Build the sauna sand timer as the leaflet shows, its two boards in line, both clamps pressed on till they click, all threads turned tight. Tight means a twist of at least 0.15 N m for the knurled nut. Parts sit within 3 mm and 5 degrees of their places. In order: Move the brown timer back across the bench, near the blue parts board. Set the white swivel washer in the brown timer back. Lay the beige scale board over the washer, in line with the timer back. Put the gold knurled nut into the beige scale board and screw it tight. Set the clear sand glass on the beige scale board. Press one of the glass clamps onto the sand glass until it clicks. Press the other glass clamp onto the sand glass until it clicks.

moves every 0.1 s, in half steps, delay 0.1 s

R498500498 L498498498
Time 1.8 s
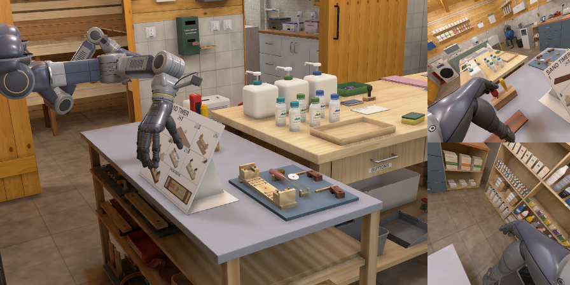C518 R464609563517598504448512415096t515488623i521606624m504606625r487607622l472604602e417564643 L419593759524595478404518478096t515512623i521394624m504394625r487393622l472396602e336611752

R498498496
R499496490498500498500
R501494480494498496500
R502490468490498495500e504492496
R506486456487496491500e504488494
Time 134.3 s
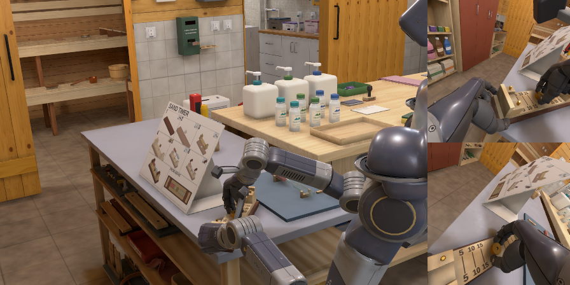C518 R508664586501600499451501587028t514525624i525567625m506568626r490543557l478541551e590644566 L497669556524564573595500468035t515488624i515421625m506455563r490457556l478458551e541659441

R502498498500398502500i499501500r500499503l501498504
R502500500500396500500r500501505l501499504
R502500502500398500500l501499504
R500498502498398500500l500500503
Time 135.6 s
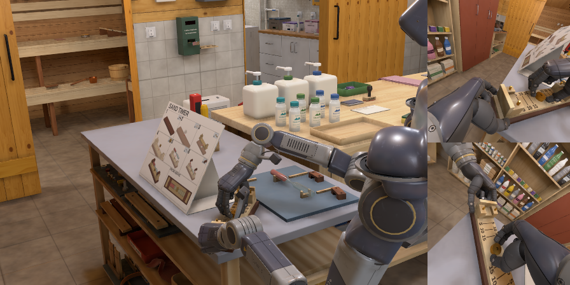C518 R508664587500600499412500452028t515525624i524568626m506569626r490540566l478539559e599635580 L497669556524564573595500468035t515488624i515421625m506455563r490457556l478458551e541659441

R502500500500502500500t500505500i500494500m500494500
R502500500500504500500t501500500i500494500m500494500
Rt500501500i500499500m500499500
R500500498502504500500t501509498i499496499m500496498r500500499l500500499
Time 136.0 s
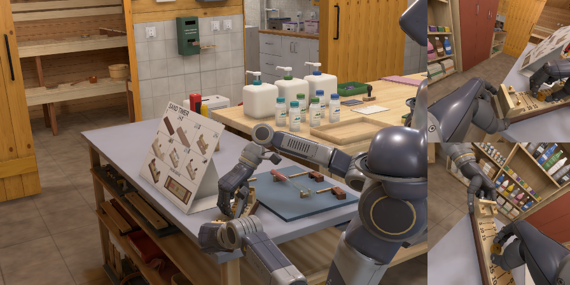C518 R508664587500600499411500454020t515528625i524563626m506564626r490540566l478539559e599635580 L497669556524564573595500468035t515488624i515421625m506455563r490457556l478458551e541659441

R502500498502508500500t501517495i499494497m500494496r500500497l501500497
R502498498500524500500t502522493i498491497m500491496
R500498498500546500500r500500497
R500498498500570500500i498490497m499490496r500500497l501501497
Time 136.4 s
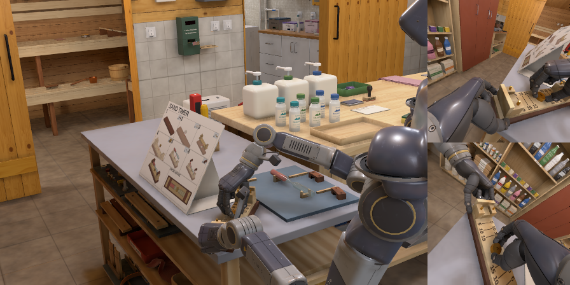C518 R508664587500600500407500462017t514530624i524562625m506563625r490540564l479539557e601637579 L497669556524564573595500468035t515488624i515421625m506455563r490457556l478458551e541659441

R500498498500586500500t504520494
R500498500500594500500r500500497e505526476
R500498500500594500500r500500497l500500498
R500498500500578500500
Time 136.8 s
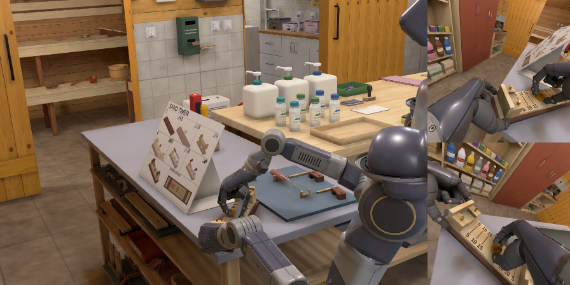C518 R508664586500600499402500522017t512530624i524562625m506563625r490540560l479540554e604643574 L497669556524564573595500468035t515488625i515421625m506455563r490457556l478458551e541659441

R500498500502558500500
R502498502502534500500t509520494m500489496r499501498l500501498
hold
Rt511521493
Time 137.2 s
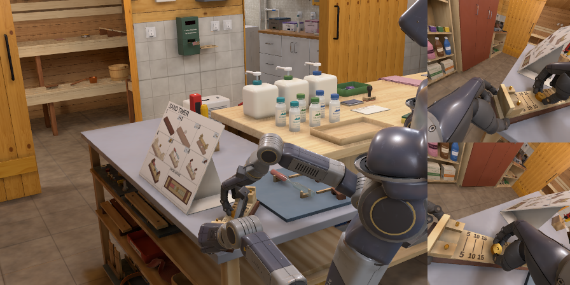C518 R508664587500600500421500562017t510530624i524561625m506563625r490540558l479540552e600645570 L497669556524564573595500468035t515488625i515421625m506455563r490457556l478458551e541659441

Rr500501499l500501499
R500498498t508516496i499493498m500493497
Rt502505499i499497499m500498499
R500498498500494500500t499499500i500501500m500501500r500499501l500499501
R500498498500474500500t499498500i499502500m500502500
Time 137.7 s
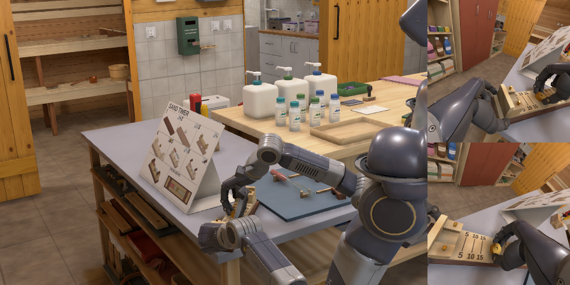C518 R508664587500600500421500562018t511529624i524562625m506563625r490541556l478542551e600645570 L497669556524564573595500468035t515488624i515421625m506455563r490457556l478458551e541659441

R502500498500450500500t500497500i500503500m500503500
R502500498500426500500t500496500i500504500m500504500e522484527
R502498498500412500500t502497500i500504500m500504500r500500503l501499503
R502498500500420500500t503499500r500499504 Lt501478497
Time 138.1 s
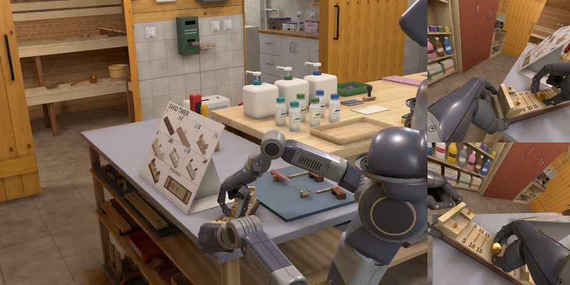C518 R508664587501600500402501522026t511525624i524566625m506567625r490540557l478540552e604644573 L497669556524564573595500468035t515488624i515421625m506455563r490457556l478458551e541659441

R502498500498438500500t503500500r500500507
R502498498498464502500t502501500r500501504l500501504
Rt502501500r500501503l500500503
Rr500500502l500500503
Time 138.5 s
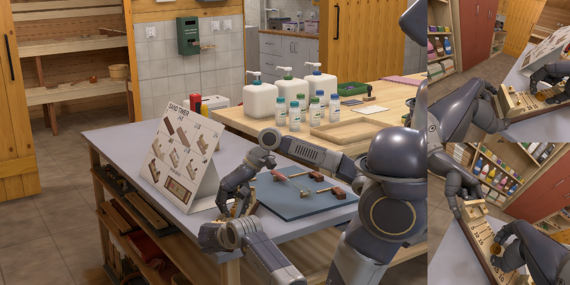C518 R508664587500600500401500483028t514525624i524568626m506569625r490540564l479540556e603639578 L497669556524564573595500468035t515488625i515421625m506455563r490457556l478458551e541659441

hold
Rt500505500i500495500m500495500l500499502
R500500498i500494500r500500501
R500500498500502498500t500505500i500494500m500495500
R500498498500504498500t500499500i500494500m500494500
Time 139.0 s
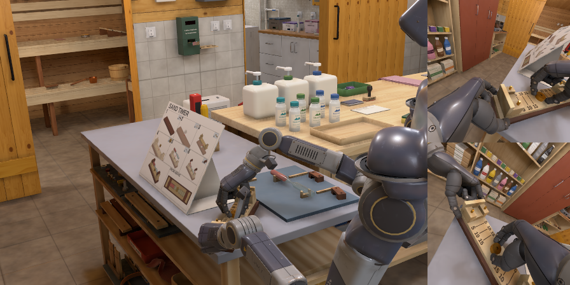C518 R508664587500600499401500483022t515528625i524565626m506565626r490540566l478539559e604639578 L497669556524564573595500468035t515488625i515421625m506455563r490457556l478458551e541659441

R500500498502504500500t500504499i499497499m500498499
R500500498502504500500t501512497i499494498m500495498r500500498l501501498
R502500498500508500500t502521494i498493497m500493496r500500497
R502498498500524500500t503522493i499491497m500492496l501501497
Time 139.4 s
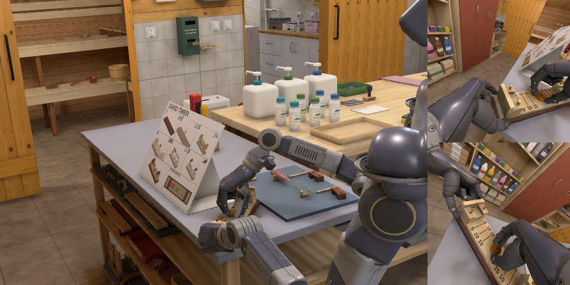C518 R508664587500600500401500486020t515528625i524562626m506563625r490540566l478539559e603639577 L497669556524564573595500468035t515488625i515421625m506455563r490457556l478458551e541659441

R502498498500548500500t503522493i499490497m499491496r500500497
R500498498500572500500m499490496r500500497l500500498
R500498498500588500500t504514496i498494498m499492497r500500497l500500498
R500498500502580502500t507515496i498494498m500492497r500500497l500500498e481510481
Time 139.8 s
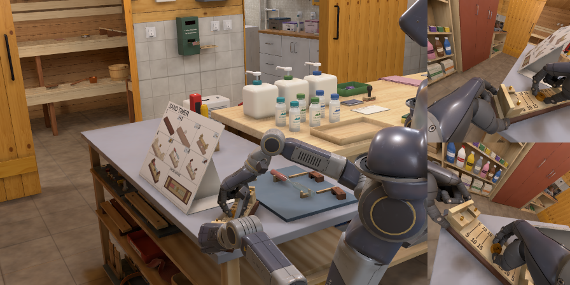C518 R508664586501600499402501521016t511530624i525561625m506563625r490540562l479540556e604643574 L497669556524564573595500468035t516488625i515421625m506455563r490457556l478458551e541659441

R500498500502560502500t509517495i498494498m500490496r500500497l500501498
R502498502500534500500t511519495i498493498m499489496l500501498
Rt512520494i498492497m499488495r500501498l500501498
Rl500501498
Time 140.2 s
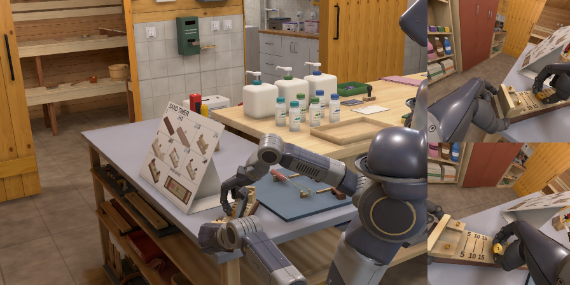C518 R508664586499600499421500561016t509531624i525560625m507564625r490540559l479541553e601645570 L497669556524564573595500468035t516488625i515421625m506455563r490457556l478458551e541659441

Rt513520493r500501498
Rt510515496i498494498m500491497r500501499 Lt500484498i501515498
Rt503505499i499498499m500497499r500500501 Lt500495500i500505500
R500496500t499499500i500501500m500501500l500499501 Lt500501500i500499500
